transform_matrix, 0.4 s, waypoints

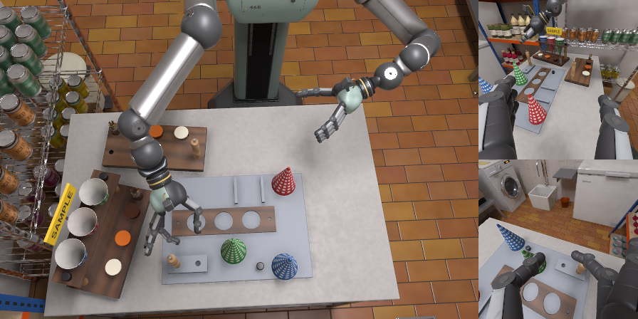R 836 -273 240, 73 34 -59, 42 -91 0, 41, tips 0 -30 145, 23 103 129, 0 29 146, -23 102 129. L 512 83 260, 29 -90 -34, -96 -27 -9, 126, tips 0 76 145, 23 -74 147, 0 -74 147, -23 -74 147. Base. Camera 1060 -151 1255, -39 2 -92, 4 100 1
right matrix: 0.537 0.424 0.730 0.836 0.249 -0.906 0.344 -0.273 0.806 -0.003 -0.591 0.240; gripper: 0.041; thumb: 0.000 -0.030 0.145; index: 0.023 0.103 0.129; middle: 0.000 0.029 0.146; ring: -0.023 0.102 0.129
left matrix: 0.010 -0.958 0.287 0.512 -0.347 -0.272 -0.897 0.083 0.938 -0.090 -0.336 0.260; gripper: 0.126; thumb: 0.000 0.076 0.145; index: 0.023 -0.074 0.147; middle: 0.000 -0.074 0.147; ring: -0.023 -0.074 0.147
base: 0.000 0.000 0.000

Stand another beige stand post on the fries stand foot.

right matrix: 0.537 0.424 0.729 0.837 0.246 -0.906 0.345 -0.275 0.807 -0.006 -0.591 0.239; gripper: 0.042; thumb: 0.000 -0.031 0.144; index: 0.023 0.103 0.128; ring: -0.023 0.102 0.130
left matrix: 0.010 -0.958 0.287 0.512 -0.349 -0.272 -0.897 0.081 0.937 -0.091 -0.337 0.260
base: 0.001 -0.072 0.000
